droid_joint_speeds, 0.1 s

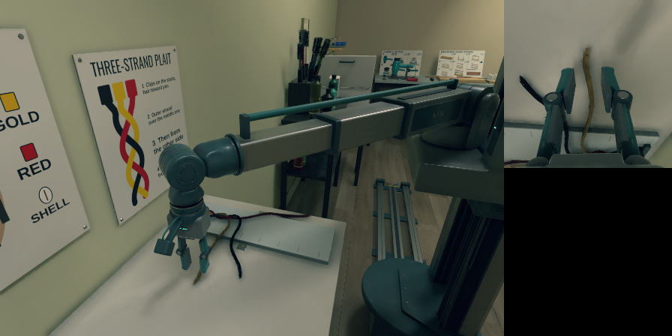R joints -51 90 208 208 0 -90 132, 607 676 825, 0 0 -100, 99 15 0, 29. Torso joints 567. Base. Camera 314 1060 1271, 34 -83 -43, -93 -37 -2

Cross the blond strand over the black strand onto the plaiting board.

[-0.01, -0.09, 0.002, 0.002, 0.00, 0.09, 0.01, 0.70, 0.000, 0.000, 0.000, 0.00]
